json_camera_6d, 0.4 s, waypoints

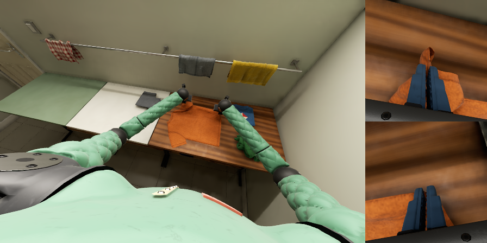R 308 -90 1022, 13 7 99, 97 19 -14, 5. L 29 -189 1054, 14 0 99, 97 19 -13, 4. Base. Camera 826, 0 -59 -81
{"right": {"position": [0.308, -0.090, 1.022], "rotation": [0.194, -0.980, 0.044, 0.973, 0.186, -0.136], "gripper": 0.005}, "left": {"position": [0.029, -0.189, 1.054], "rotation": [0.187, -0.982, -0.027, 0.973, 0.189, -0.133], "gripper": 0.004}, "base": [0.000, 0.000, 0.000]}

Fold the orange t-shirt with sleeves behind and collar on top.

{"right": {"position": [0.310, -0.092, 1.039], "rotation": [0.204, -0.968, 0.144, 0.973, 0.185, -0.138], "gripper": 0.006}, "left": {"position": [0.034, -0.193, 1.092], "rotation": [0.196, -0.979, 0.063, 0.973, 0.185, -0.138], "gripper": 0.006}, "base": [0.000, 0.000, 0.000]}
